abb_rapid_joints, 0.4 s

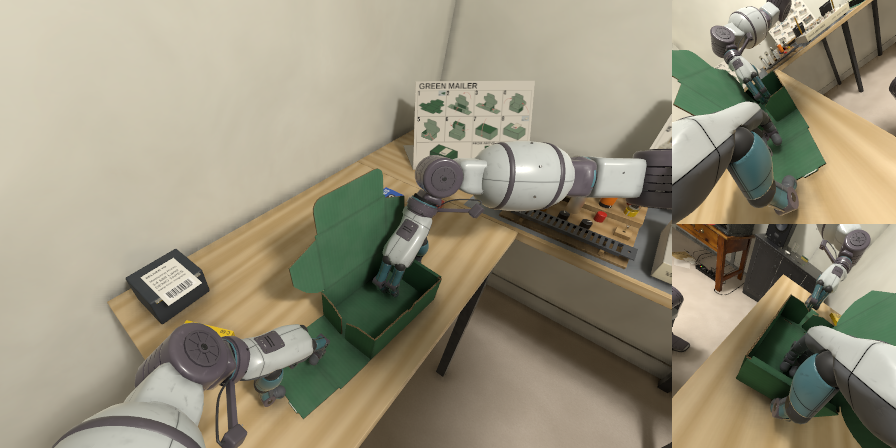R joints 61 50 -56 100 85 -67 -48, 621 -188 26, 0 -8 -100, 8 99 -8, 51, tips 21 22 153, 30 94 154, 6 93 154. L joints 83 48 -88 91 117 -49 -73, 641 124 14, 0 -15 -99, 9 98 -15, 38, tips 23 -17 141, 23 -96 142, 8 -54 93. Torso joints 513. Base. Camera 398 291 615, 51 -57 -64, -74 -67 0
T_ROB_R: MoveAbsJ [60.9,49.6,-55.8,100.4,84.5,-67.3,-48.5], vmax, fine, tool0;
T_ROB_R: g_MoveTo 50.7;
T_ROB_R: Set_thumb [21.4,22.3,152.8];
T_ROB_R: Set_index [29.7,93.5,154.2];
T_ROB_R: Set_middle [6.2,93.2,154.2];
T_ROB_L: MoveAbsJ [82.6,48.3,-88.2,91.4,117.1,-49.3,-73.1], vmax, fine, tool0;
T_ROB_L: g_MoveTo 38.4;
T_ROB_L: Set_thumb [23.1,-16.6,140.8];
T_ROB_L: Set_index [23.2,-96.3,141.5];
T_ROB_L: Set_middle [8.4,-54.4,92.6];
Set_torso [512.6];
Set_base [0.0,0.0,0.0];

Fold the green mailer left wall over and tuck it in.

T_ROB_R: MoveAbsJ [61.0,49.3,-56.3,100.1,83.1,-67.3,-48.1], vmax, fine, tool0;
T_ROB_R: g_MoveTo 35.4;
T_ROB_R: Set_thumb [21.4,28.0,152.8];
T_ROB_R: Set_index [29.7,91.0,154.4];
T_ROB_R: Set_middle [6.1,92.8,154.2];
T_ROB_L: MoveAbsJ [82.2,47.5,-87.8,90.7,117.9,-49.6,-73.8], vmax, fine, tool0;
T_ROB_L: g_MoveTo 24.6;
T_ROB_L: Set_thumb [22.4,-20.5,140.0];
T_ROB_L: Set_index [22.4,-96.6,141.9];
T_ROB_L: Set_middle [8.4,-54.4,92.7];
Set_torso [511.4];
Set_base [0.0,0.1,0.0];
